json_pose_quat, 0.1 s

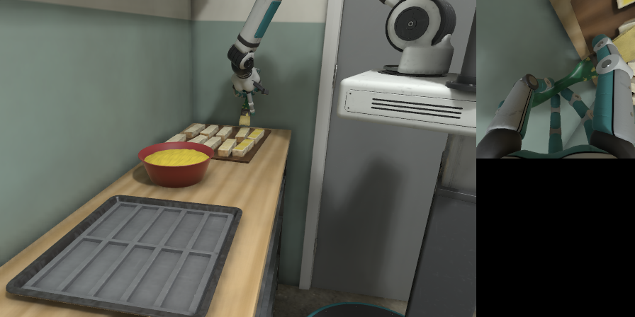R 659 -290 985, 30 -74 -60, 93 38 0, 18, tips 0 -17 147, 89 -29 145, 11 13 147, -11 14 147, -96 -31 142. Base. Camera -24 902 1205, 49 -80 -34, -85 -52 2
{"arm": {"position": [0.659, -0.290, 0.985], "rotation": [0.372, 0.499, 0.742, -0.249], "gripper": 0.018, "thumb": [0.000, -0.017, 0.147], "index": [0.089, -0.029, 0.145], "middle": [0.011, 0.013, 0.147], "ring": [-0.011, 0.014, 0.147], "little": [-0.096, -0.031, 0.142]}, "base": [0.000, 0.000, 0.000]}

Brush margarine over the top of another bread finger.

{"arm": {"position": [0.655, -0.238, 0.995], "rotation": [0.387, 0.480, 0.748, -0.247], "gripper": 0.003, "thumb": [0.000, 0.014, 0.125], "index": [0.090, -0.030, 0.145], "middle": [0.014, -0.008, 0.138], "ring": [-0.013, -0.010, 0.135], "little": [-0.096, -0.031, 0.143]}}
